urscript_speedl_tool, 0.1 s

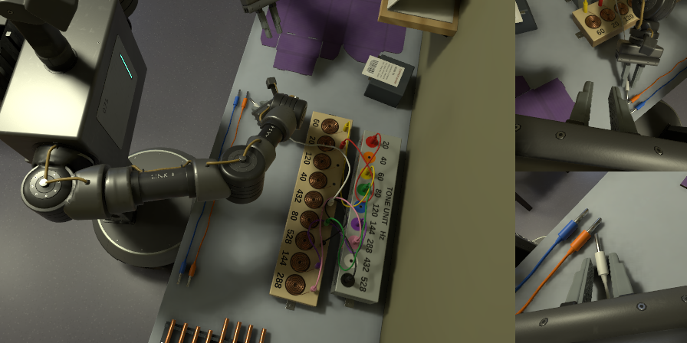R 8 1119 651, -41 74 53, 80 0 61, 22. L 47 926 782, 34 74 -58, -86 0 -50, 22. Base. Camera 1138, 0 93 36, 100 0 0

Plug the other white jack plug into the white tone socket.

speedl(in_tool([-0.003, 0.003, 0.003, 0.00, 0.00, 0.00]), a=5) # right
rq_move(204) # right
speedl(in_tool([0.000, 0.000, 0.000, 0.00, 0.00, 0.00]), a=5) # left
rq_move(204) # left
set_base([0.000, 0.000, 0.00])
